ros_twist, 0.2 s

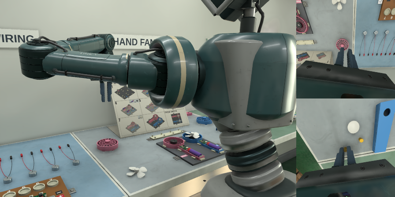R 403 -376 20, 0 0 -100, 96 27 0, 10. L 380 328 232, 1 0 -100, 0 100 0, 12. Base. Camera -486 440 417, 93 -30 -21, -31 -95 1

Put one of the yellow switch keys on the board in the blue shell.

right_twist: {linear: {x: -0.012, y: 0.051, z: 0.101}, angular: {x: 0.00, y: 0.00, z: 0.25}}
right_gripper: {position: 0.008}
left_twist: {linear: {x: 0.000, y: 0.000, z: 0.000}, angular: {x: 0.00, y: 0.00, z: 0.00}}
left_gripper: {position: 0.012}
cmd_vel: {linear: {x: 0.000, y: 0.000}, angular: {z: 0.00}}
